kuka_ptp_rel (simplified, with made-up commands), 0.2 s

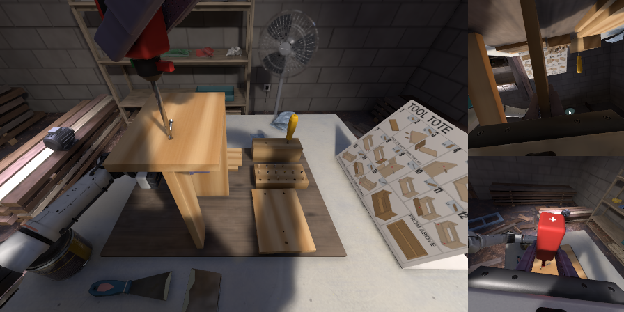R joints 130 31 -82 108 -63 51 19, 371 104 492, 28 77 -57, 94 -34 0, 42. L joints 34 36 -34 77 -45 72 -89, 500 79 169, 0 -100 0, 100 0 3, 15. Torso joints 313. Base. Head 0 43. Camera 154 0 527, 73 0 -68, 0 -100 0

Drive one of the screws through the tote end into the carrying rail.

R: PTP_REL {A1 0.34, A2 -0.38, A3 0.68, A4 -1.31, A5 0.84, A6 1.06, A7 -0.58}
R: GRIP(31.5)
L: PTP_REL {A1 -0.16, A2 -0.24, A3 -0.07, A4 -0.56, A5 -0.06, A6 0.22, A7 -0.55}
L: GRIP(0.0)
